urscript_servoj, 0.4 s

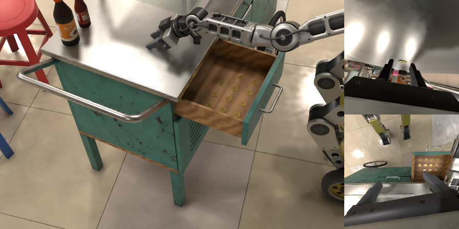R joints 121 12 -92 99 -59 90 -94, 341 20 1086, 0 0 -100, 0 100 0, 110. L joints 60 10 -37 35 23 -38 18, 758 209 835, 78 -2 -63, 2 100 -1, 44. Torso joints 377. Camera 277 1364 2040, 22 -57 -79, -96 -27 -7
servoj([2.1148, 0.2161, -1.6060, 1.7226, -1.0338, 1.5735, -1.6436]) # right
rq_move(0) # right
servoj([1.0390, 0.1708, -0.6519, 0.6149, 0.3972, -0.6574, 0.3118]) # left
rq_move(154) # left
set_torso([0.377])

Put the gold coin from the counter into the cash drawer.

servoj([2.1144, 0.2158, -1.6062, 1.7216, -1.0338, 1.5738, -1.6443]) # right
servoj([1.0383, 0.1698, -0.6525, 0.6119, 0.3955, -0.6534, 0.3125]) # left
rq_move(255) # left
